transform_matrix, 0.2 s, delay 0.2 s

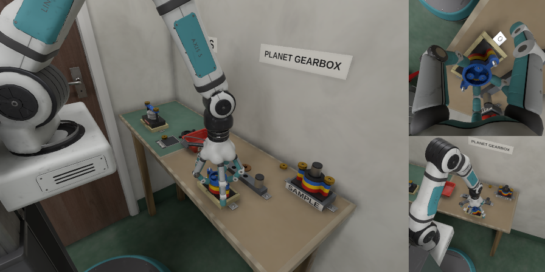R 429 -141 56, 0 0 -100, 98 -20 0, 52, tips 0 -34 137, 89 -29 144, 20 28 136, -20 27 136, -89 -29 145. Base. Camera 106 -549 511, 49 72 -50, 82 -57 -2
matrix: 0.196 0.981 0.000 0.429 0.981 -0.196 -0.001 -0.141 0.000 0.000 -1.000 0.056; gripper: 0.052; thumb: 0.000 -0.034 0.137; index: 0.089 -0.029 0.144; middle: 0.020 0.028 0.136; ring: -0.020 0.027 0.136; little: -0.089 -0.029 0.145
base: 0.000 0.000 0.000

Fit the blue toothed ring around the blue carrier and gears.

matrix: 0.196 0.981 0.001 0.429 0.981 -0.196 -0.001 -0.141 0.000 0.001 -1.000 0.051; gripper: 0.037; thumb: 0.000 -0.029 0.135; index: 0.089 -0.029 0.145; middle: 0.016 0.026 0.135; ring: -0.015 0.024 0.134
